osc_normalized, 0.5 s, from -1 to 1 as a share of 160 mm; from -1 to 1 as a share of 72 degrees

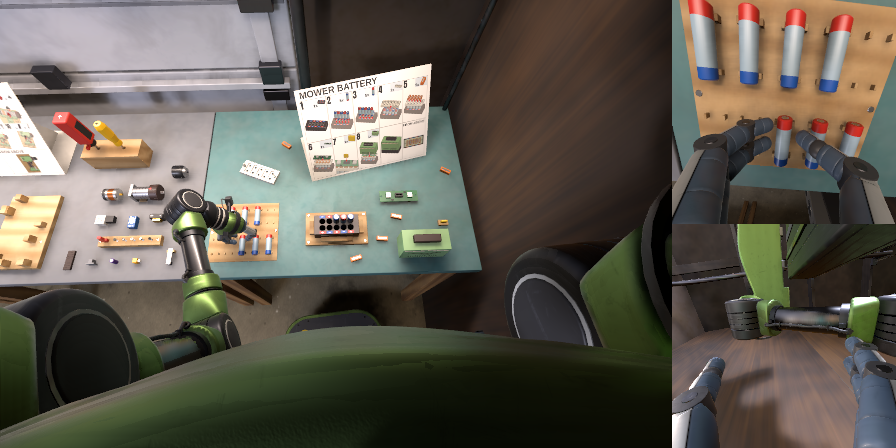R -1 -227 1275, -13 -2 99, -99 3 -13, 126, tips 0 -75 146, 12 74 147, -12 74 147. L 432 251 895, 0 0 -100, -9 -100 0, 25, tips 0 22 145, 12 -20 146, -12 -21 146. Base. Head -7 68. Camera 86 -7 1794, 37 -4 -93, -12 -99 0

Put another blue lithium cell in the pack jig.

[0.002, 0.000, 0.000, 0.000, 0.000, 0.000, -1.00, 0.000, 0.000, 0.000, 0.000, 0.000, 0.000, 0.000, 0.000, 0.000, -0.003, 0.001, -0.054, 0.000, 0.000, 0.000, 0.61, 0.000, 0.000, 0.000, 0.000, 0.000, 0.000, 0.000, 0.000, 0.000, 0.000, 0.000, 0.000, 0.000, 0.000]
